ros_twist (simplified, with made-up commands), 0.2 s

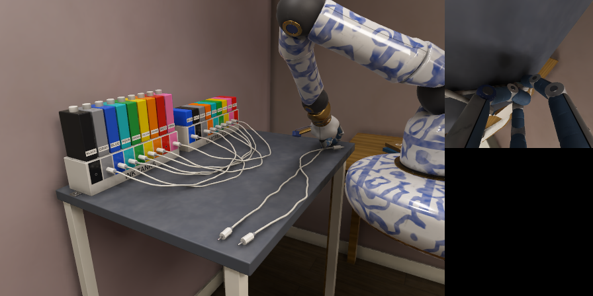R 380 -278 11, 3 -72 -69, 2 -69 72, 8, tips 0 9 124, 12 5 148, -12 5 148. Base. Camera 36 803 352, 57 -76 -31, -81 -59 -4

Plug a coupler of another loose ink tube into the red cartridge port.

twist: {linear: {x: 0.000, y: 0.000, z: 0.000}, angular: {x: 0.00, y: 0.00, z: 0.00}}
gripper: {position: 0.000}
thumb: {thumb_x: 0.000, thumb_y: 0.034, thumb_z: -0.021}
index: {index_x: 0.000, index_y: 0.000, index_z: 0.000}
middle: {middle_x: 0.000, middle_y: 0.000, middle_z: 0.000}
cmd_vel: {linear: {x: 0.000, y: 0.000}, angular: {z: 0.00}}
